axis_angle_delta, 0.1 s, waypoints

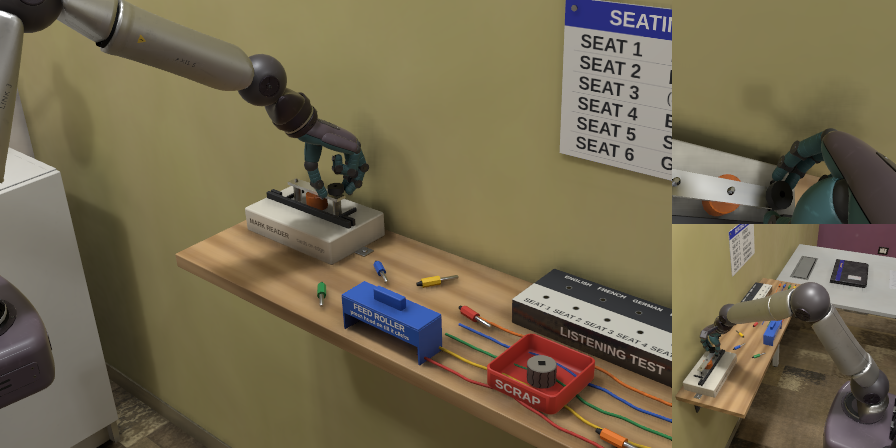R 665 -21 95, -2 0 -100, 97 -23 -2, 28, tips 15 25 124, 24 68 125, 6 68 125, -10 43 59, -22 41 52. Base. Camera -115 -1101 701, 52 72 -45, 79 -61 -8

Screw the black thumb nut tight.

position: 0.2 0.1 0.5; rotation: 0.00 -0.04 1.00 18.0; gripper: 2.9; thumb: 0.0 0.0 0.0; index: 0.0 0.0 0.0; middle: 0.0 0.0 0.0; ring: 0.0 -0.4 0.3; little: 0.0 -0.1 0.2
base: 0.0 0.0 0.0
